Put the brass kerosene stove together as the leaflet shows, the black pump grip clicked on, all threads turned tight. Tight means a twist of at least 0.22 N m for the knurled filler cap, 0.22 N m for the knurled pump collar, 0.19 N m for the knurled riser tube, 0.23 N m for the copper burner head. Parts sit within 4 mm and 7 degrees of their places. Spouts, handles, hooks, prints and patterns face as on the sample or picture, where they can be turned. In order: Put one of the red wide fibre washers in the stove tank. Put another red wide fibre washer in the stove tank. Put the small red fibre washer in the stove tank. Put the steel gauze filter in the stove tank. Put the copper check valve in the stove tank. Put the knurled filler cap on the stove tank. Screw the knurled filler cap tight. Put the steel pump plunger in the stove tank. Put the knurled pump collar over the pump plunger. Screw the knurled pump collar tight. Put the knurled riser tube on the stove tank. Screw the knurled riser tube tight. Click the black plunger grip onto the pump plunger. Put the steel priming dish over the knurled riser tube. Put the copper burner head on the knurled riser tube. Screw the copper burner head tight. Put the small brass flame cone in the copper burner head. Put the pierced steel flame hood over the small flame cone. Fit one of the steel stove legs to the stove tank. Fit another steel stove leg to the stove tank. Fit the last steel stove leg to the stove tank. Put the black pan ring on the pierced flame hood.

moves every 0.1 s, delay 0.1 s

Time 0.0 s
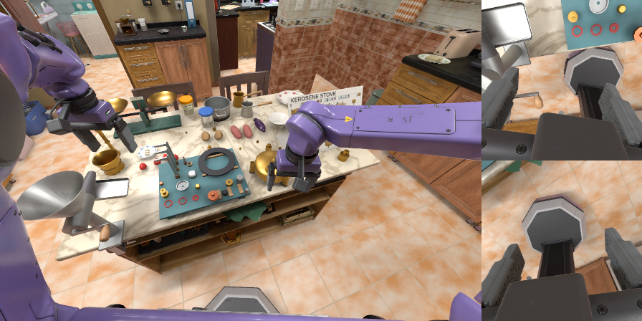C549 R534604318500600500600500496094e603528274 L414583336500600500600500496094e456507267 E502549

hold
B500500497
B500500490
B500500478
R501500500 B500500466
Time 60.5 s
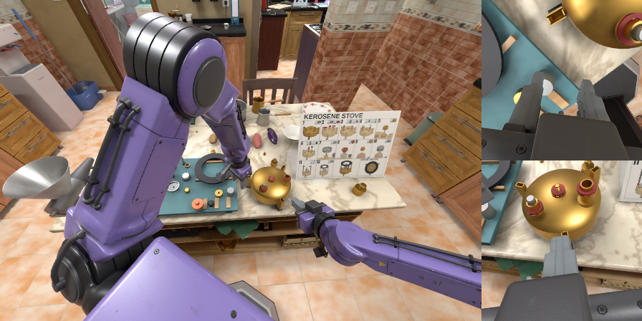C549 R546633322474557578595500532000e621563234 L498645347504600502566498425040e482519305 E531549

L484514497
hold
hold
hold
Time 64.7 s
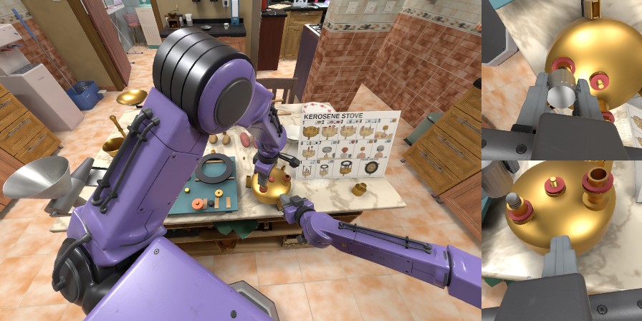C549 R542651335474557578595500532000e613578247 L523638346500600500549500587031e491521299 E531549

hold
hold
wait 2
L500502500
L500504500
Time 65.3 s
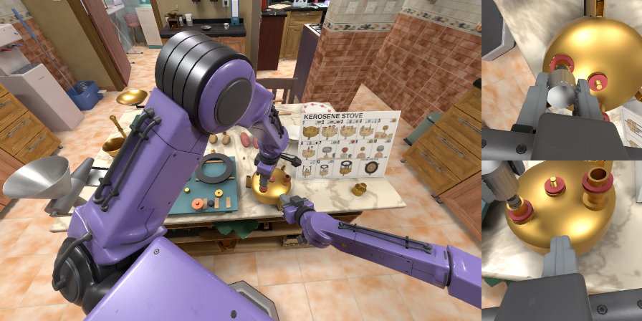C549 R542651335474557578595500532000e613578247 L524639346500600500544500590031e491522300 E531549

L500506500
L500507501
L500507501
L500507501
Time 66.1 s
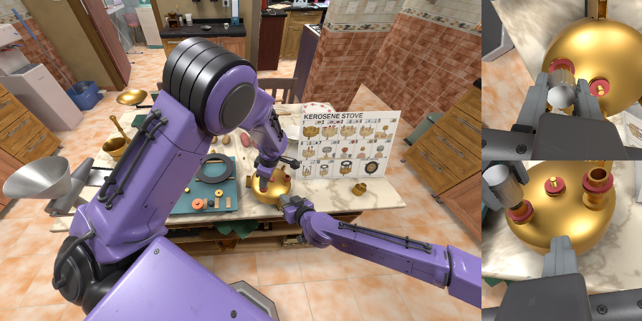C549 R542651335474557578595500532000e613578247 L524642346500600500544500590031e492524302 E531549

L501507500
L500508500
L500508500
L500508500
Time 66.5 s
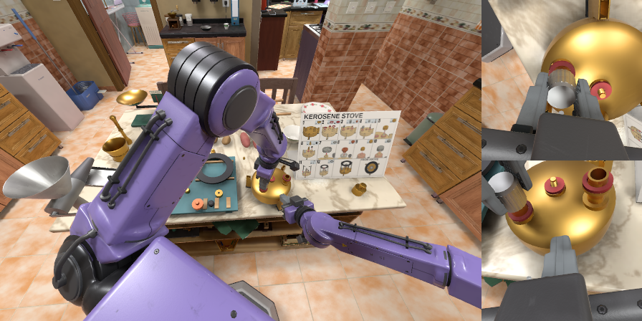C549 R542651335474557578595500532000e613578247 L524644346500600500544500590031e493525303 E531549

L500507500
L500507500
L500506500
hold
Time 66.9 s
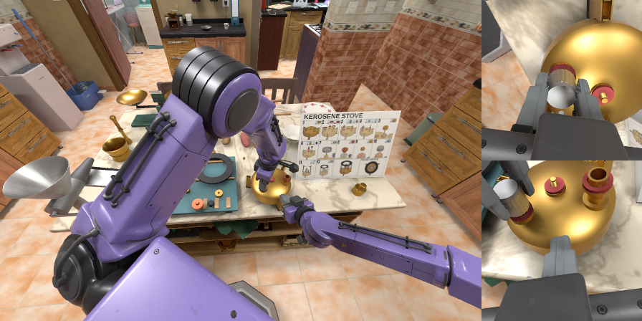C549 R542651335474557578595500532000e613578247 L524647346500600500544500590031e493526303 E531549

hold
R500500500500500500500 L500500500
hold
hold
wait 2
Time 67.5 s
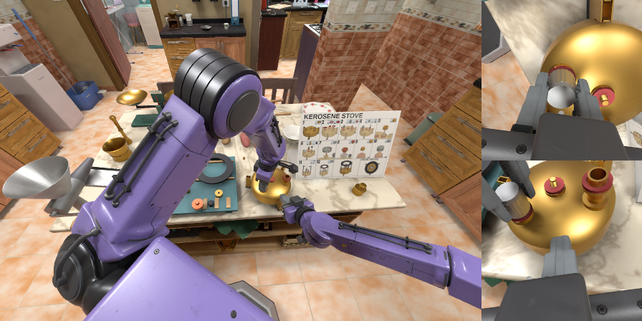C549 R541651335474557578595500532000e613579246 L524647346500600500544500590031e494527304 E531549

hold
R500502500 L501500500500521500500
R500505500 L501500500500543500500
R500507500 L501500500500562500500
R500509500 L501500500500572500500
R500510500 L501500500500575500500
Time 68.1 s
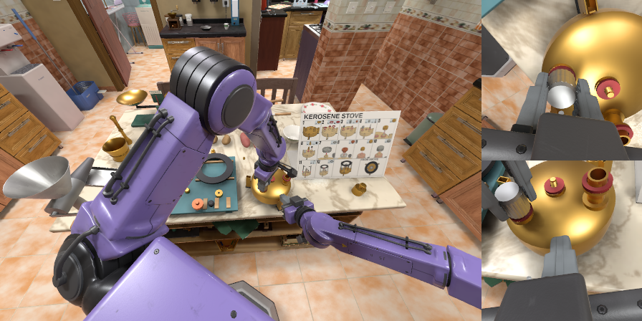C549 R542651335474556578595500532000e613579247 L524647346500600500563500578031e491526306 E531549

L501500500500576500500
L501500500500576500500
L501500500500576500500e472505524
L501500500500577500500
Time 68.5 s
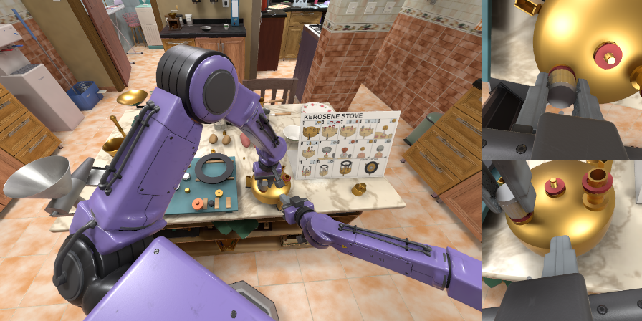C549 R542651336473555579595500532000e614580246 L524648346500600501600500504031e485527313 E531549

L501500500499577500500
L501500500499577500500
L501500500500576500500
L501500500500576500500
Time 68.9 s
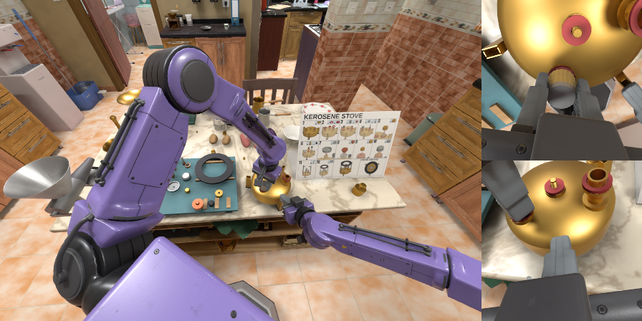C549 R542651336473555579595500532000e614580246 L524648346500600500574500433031e477529320 E531549

L501500500500576500500e471517522
L501500500500577500500
L501500500500577500500
L501500501500577500500
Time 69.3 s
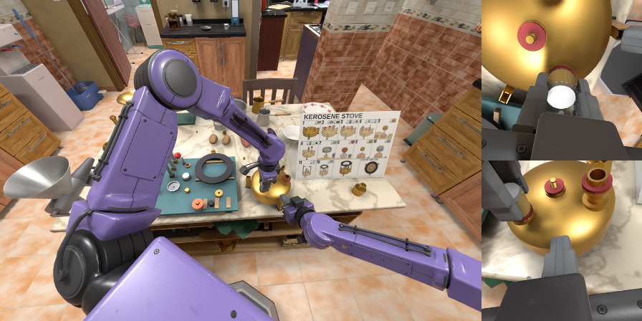C549 R542651335473555579595500532000e614580246 L524648346500600500505500400031e468534326 E531549

L501500501500576500500e476523517
L501500501500576500500
L501500501500576500500
L501500501500577500500e480524513
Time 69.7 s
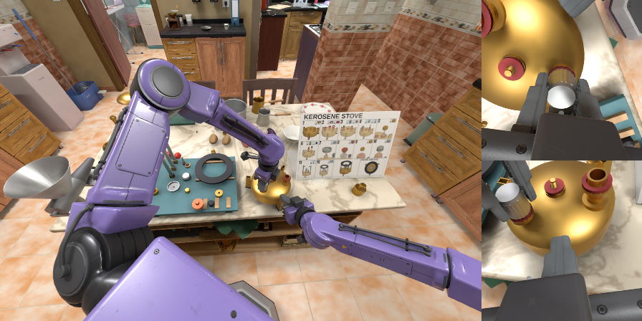C549 R542651336473555579595500533000e614580246 L524648346500600500434500425031e461540331 E531549

L501500501500577500500
L501500501500576500500
L501500501500576500500e484523509
L501500500500576500500
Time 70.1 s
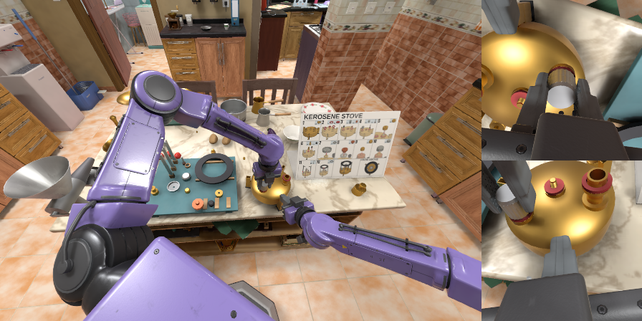C549 R542651336473555579595500533000e614580246 L524648346500600500400500494031e456546335 E531549

L501500501500576500500
L501500501500576500500e488522506
L501500501500576500500
L501500501500576500500
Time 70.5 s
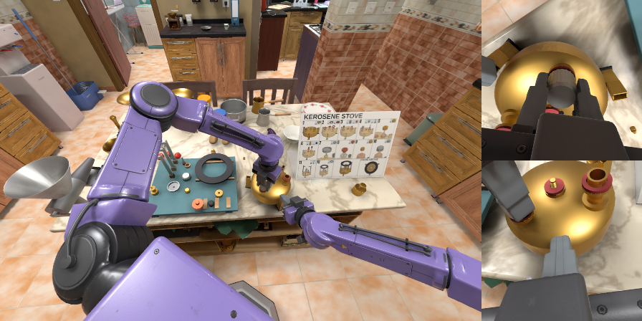C549 R542651336473555579595500533000e614580246 L524648346500600500425500566031e452553337 E531549

L501500501500572500500
L501500501500554500500
L501500501500533500500
hold
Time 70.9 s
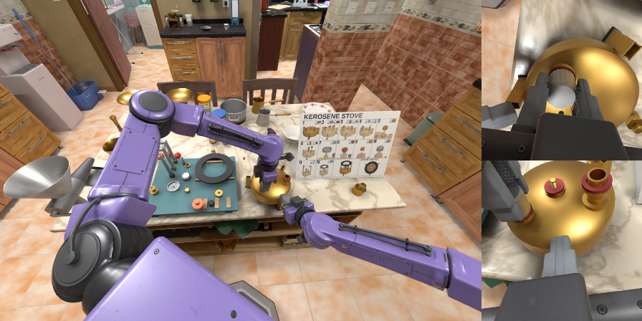C549 R542651336473555579595500532000e614580246 L524648346500600500489500599031e449558338 E531549

hold
hold
hold
L501500501500500500510
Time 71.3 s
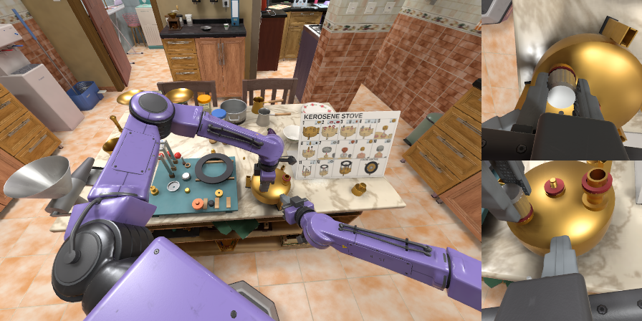C549 R542651336473555579595500532000e614580246 L524648346500600500502500600031e449558338 E531549

L501500501500500500508
hold
hold
L500502502500496500500
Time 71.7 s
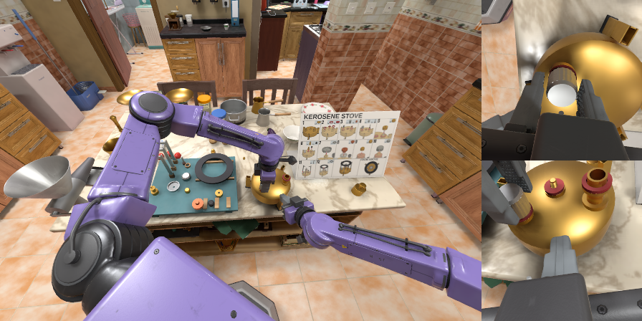C549 R542651336473555579595500532000e614580247 L524647346500600500502500600039e448558339 E531549

L500502501500478500500e501499500
L500502501500456500500
L500501501500438500500
L500501502499429500500
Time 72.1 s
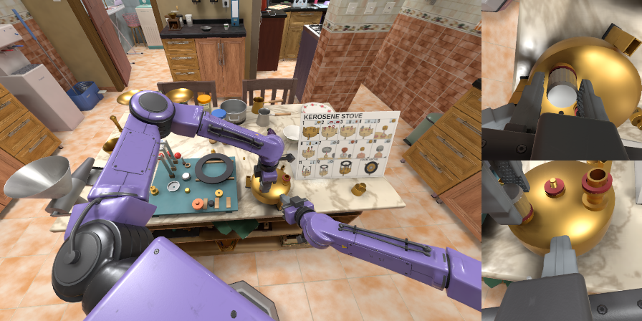C549 R542651336473555579595500532000e614580247 L524648346500600500479500598039e449558338 E531549

L501500502500426500500e510481495
L500501502500424500500
L500501502500424500500
L500501502500423500500e512482494
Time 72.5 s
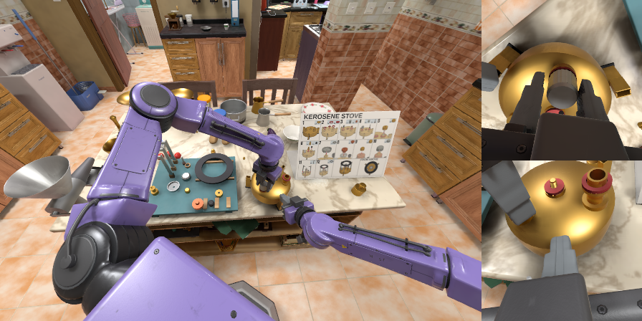C549 R542651336473555579595500532000e614580247 L524648346500600500418500557039e452552337 E531549

L501501502499423500500
L501501502499423500500
L501501502499424500500
L500500502500424500500
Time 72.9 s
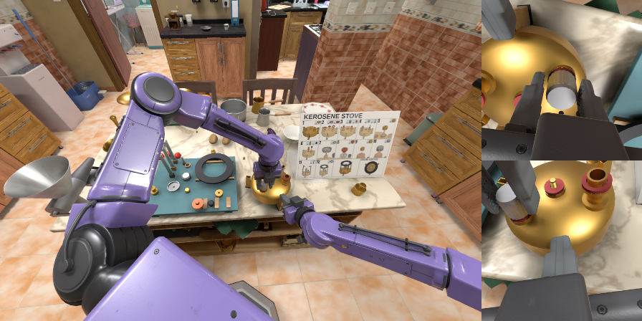C549 R542651336473555579595500532000e614580247 L524648346500600500400500491039e456547335 E531549

L500501502500424500500e519477487
L500501502500424500500
L500501502500423500500
L500501502499423500500e523480484
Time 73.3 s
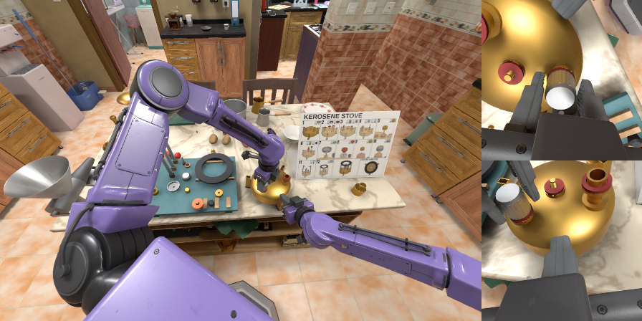C549 R542651336473555579595500532000e614580247 L524648346500600500443500418039e461540332 E531549

L500501502499423500500
L500501502499424500500
L500501502500424500500e526484481
L501501502500424500500
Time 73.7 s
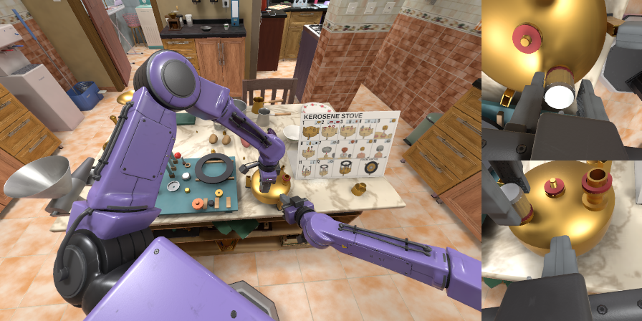C549 R542651336473555579595500532000e614580247 L524648346500600500519500402039e469534326 E531549

L500501502500424500500
L501501502499424500500
L500501502499424500500
L501501503499424500500
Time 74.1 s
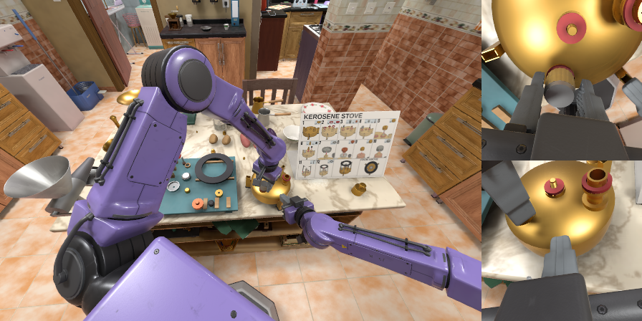C549 R542651336473555579595500532000e614580247 L524648346500600500583500444039e477529320 E531549

L500501502500424500500
L500501502500424500500
L500501502500424500500e524497479
L500501502500424500500
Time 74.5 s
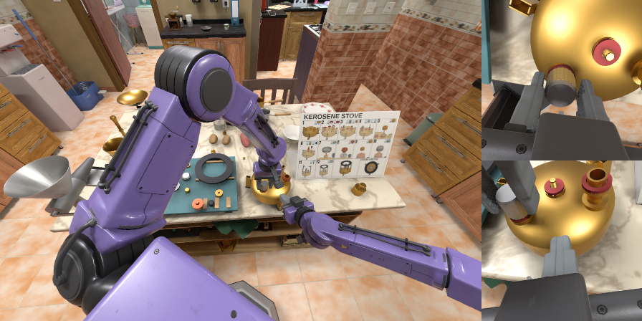C549 R542651336473555579595500532000e614580247 L524648346500600500598500519039e485527313 E531549

L500501503500424500500
L501501503500424500500e521501481
L501501502500424500500e514502486
L501501502500427500500e508501492
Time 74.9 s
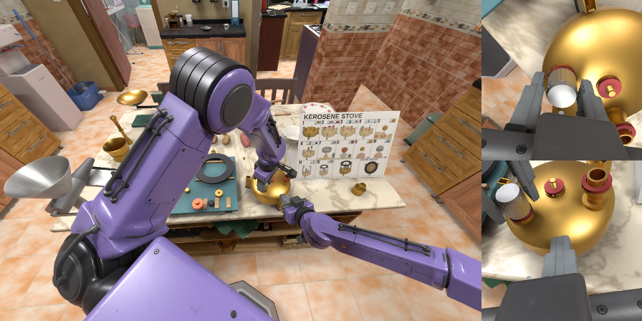C549 R542651336473555579595500532000e614580247 L524648346500600500564500577039e492527307 E531549

L500501502500445500500
hold
hold
L500501501499495500485
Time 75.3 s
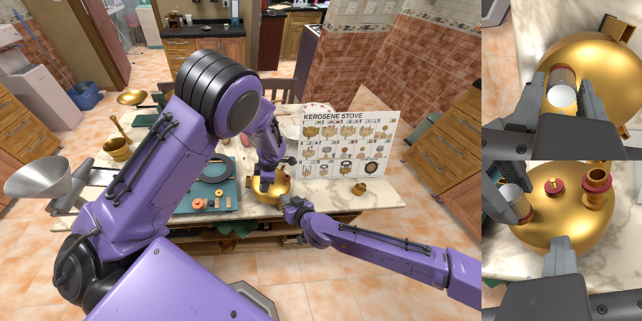C549 R542651336473555579595500532000e614580247 L524648346500600501504499600039e494527305 E531549

hold
hold
hold
L501501501499504500500
L501501501499522500490
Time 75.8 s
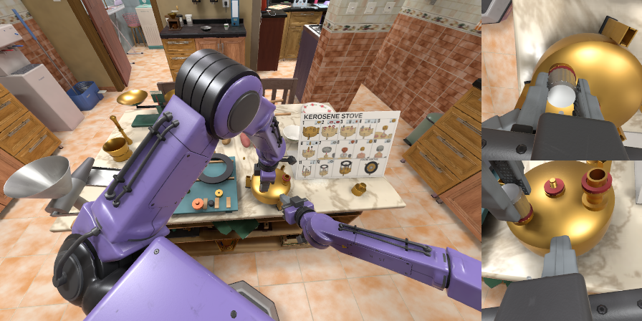C549 R542651336473555579595500532000e614580247 L524648346500600500501500600031e494527305 E531549

L501501501499544500500
L501501501499562500500
L501501501499571500500
L501501501499575500500
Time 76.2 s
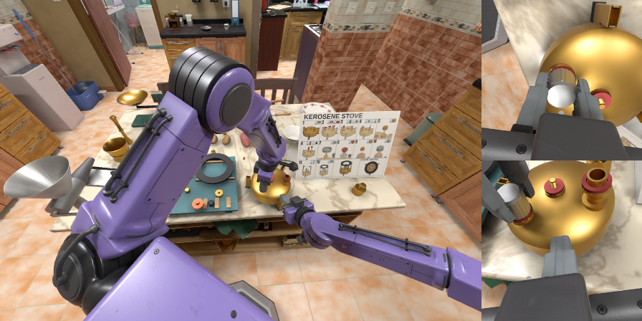C549 R542651336473555579595500532000e614580247 L524648346500600501541500591031e492527307 E531549

L501502501499576500500e474503524
L501502501499576500500
L501502501499576500500
L501502501499576500500
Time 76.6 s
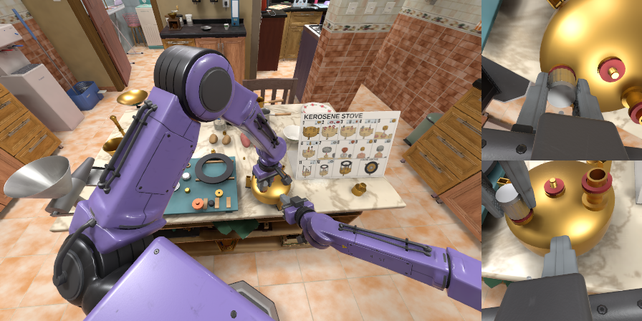C549 R542651336473555579595500532000e614580247 L524648346500600501593500536031e485527313 E531549

L501502501499576500500e472510524
L501502501499576500500
L501502501500576500500
L501502501500577500500e471516523
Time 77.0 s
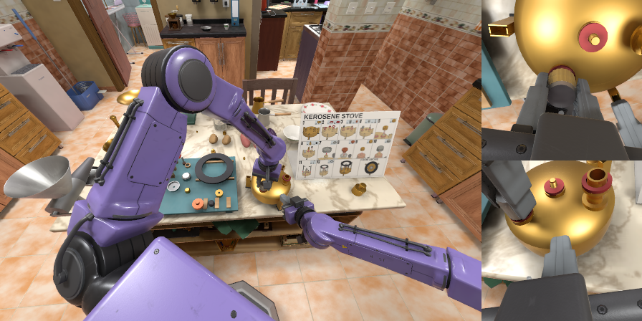C549 R542651336473555579595500532000e614580246 L524648346500600500591500460031e477529320 E531549

L501502501500577500500
L502502501500577500500
L502502501500576500500e473521520
L502502501500576500500
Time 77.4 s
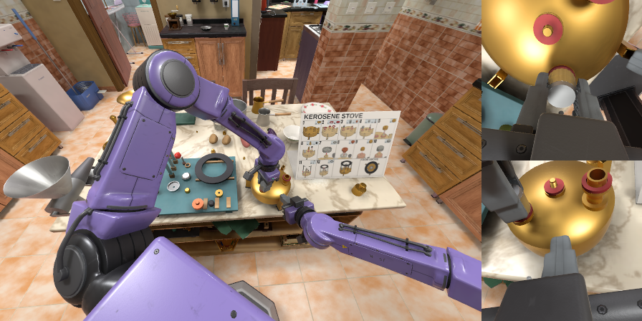C549 R542651336473555579595500532000e614580246 L524648346500600500535500407031e469534326 E531549

L502502501500576500500
L502502501500576500500e477524516
L502502501500576500500
L502502501500576500500
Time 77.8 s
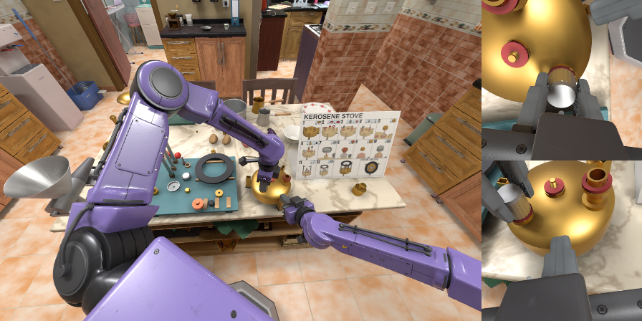C549 R542651336473555579595500532000e614580246 L524648346500600500459500409031e461540331 E531549

L502502501500576500500e482524511
L502502501500576500500
L502502500500577500500
L502502500500577500500e485523508
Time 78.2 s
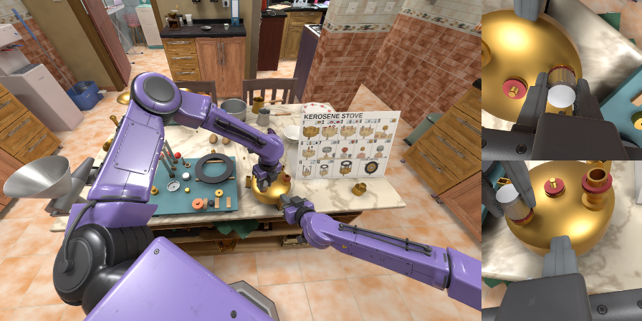C549 R542650336473555579595500532000e614580246 L524648346500600500407500464031e456547335 E531549

L501502500500577500500
L501502500500576500500
L501502500500576500500e489520505
L501502500500576500500
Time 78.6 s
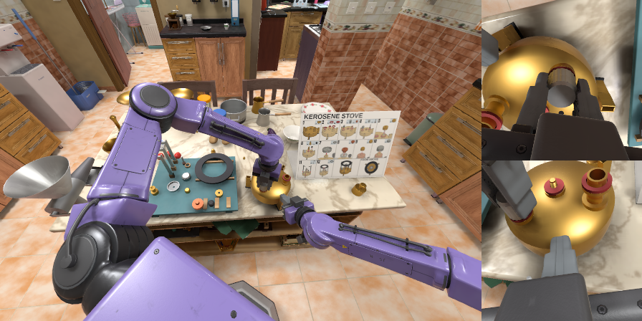C549 R542651336473555579595500532000e614580246 L524648346500600500409500541031e451553337 E531549

L501502500500577500500
L501502500500577500500e491518503
L501502501500573500500
L501502501500555500500
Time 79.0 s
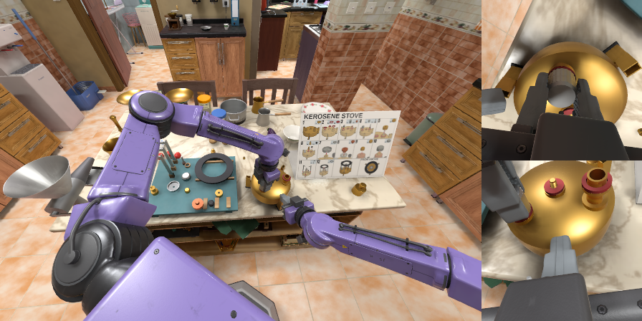C549 R542650336473555579595500532000e614580246 L524648346500600500464500593031e449558338 E531549

hold
hold
hold
hold
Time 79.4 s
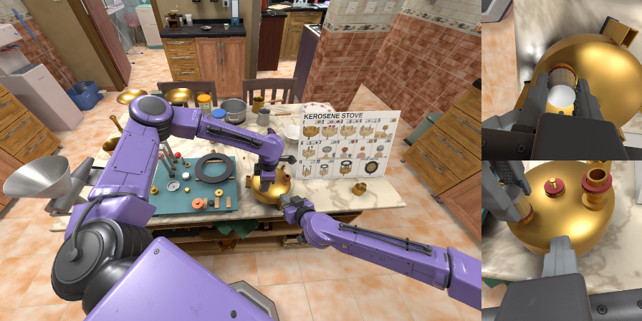C549 R542650336473555579595500532000e614580247 L524647346500600500501500600031e447561339 E531549

hold
L501502501500500500510
L501502501500500500508
hold
hold
